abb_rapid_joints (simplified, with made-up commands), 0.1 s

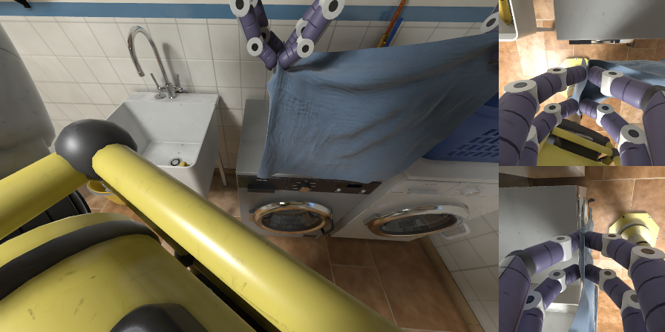R joints 124 26 -80 83 -62 110 37, 621 -144 1313, 7 8 -99, -87 -49 -10, 0, tips 29 -8 235, 29 13 234, -29 12 235, -29 -11 235. L joints 155 32 -112 103 -36 95 1, 459 189 1293, 2 0 -100, 47 -88 0, 0, tips 29 20 233, 29 -5 233, -29 -17 234, -29 8 234. Torso joints 535. Camera 134 42 1394, 52 34 -78, 55 -84 0
T_ROB_R: MoveAbsJ [124.4,25.6,-80.2,83.4,-61.7,110.2,37.5], v10, fine, tool0;
T_ROB_R: g_MoveTo 0.0;
T_ROB_R: Set_thumb [29.0,-7.9,235.0];
T_ROB_R: Set_index [29.5,12.5,234.2];
T_ROB_R: Set_middle [-29.5,12.1,235.1];
T_ROB_R: Set_ring [-29.5,-11.3,234.9];
T_ROB_L: MoveAbsJ [155.0,31.6,-112.2,103.5,-36.0,95.0,1.3], v10, fine, tool0;
T_ROB_L: g_MoveTo 0.0;
T_ROB_L: Set_thumb [28.6,19.7,232.9];
T_ROB_L: Set_index [29.5,-5.1,232.6];
T_ROB_L: Set_middle [-29.5,-16.7,233.6];
T_ROB_L: Set_ring [-29.5,8.2,233.8];
Set_torso [535.2];

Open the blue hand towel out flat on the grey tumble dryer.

T_ROB_R: MoveAbsJ [125.8,25.0,-81.8,82.8,-61.3,110.7,36.2], v80, fine, tool0;
T_ROB_R: g_MoveTo 0.1;
T_ROB_R: Set_thumb [29.4,18.9,220.3];
T_ROB_R: Set_index [29.5,-25.0,214.3];
T_ROB_R: Set_middle [-29.5,-26.0,214.1];
T_ROB_R: Set_ring [-29.5,26.7,214.1];
T_ROB_L: MoveAbsJ [154.9,31.6,-112.4,103.6,-35.3,95.1,2.6], v40, fine, tool0;
T_ROB_L: Set_thumb [29.4,-1.2,223.2];
T_ROB_L: Set_index [29.5,25.6,214.9];
T_ROB_L: Set_middle [-29.5,18.0,216.7];
T_ROB_L: Set_ring [-29.5,-27.1,214.1];
